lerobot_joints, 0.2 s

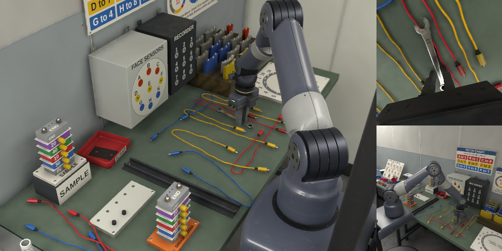R joints 47 62 71 0 47 148, 420 -393 12, 0 0 -100, -26 -97 0, 20. Torso joints 516. Base. Camera -93 826 943, 42 -69 -59, -85 -52 1
{"j1.pos": 47.4, "j2.pos": 62.2, "j3.pos": 71.1, "j4.pos": 0.0, "j5.pos": 46.6, "j6.pos": 147.7, "grip.pos": 18, "t1.pos": 516.2, "forward.pos": 0.0, "left.pos": 0.0, "turn_left.pos": 0.0}

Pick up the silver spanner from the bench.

{"j1.pos": 46.9, "j2.pos": 62.7, "j3.pos": 69.5, "j4.pos": -0.1, "j5.pos": 47.7, "j6.pos": 148.3, "grip.pos": 18, "t1.pos": 516.0, "forward.pos": 0.0, "left.pos": -0.1, "turn_left.pos": 0.0}
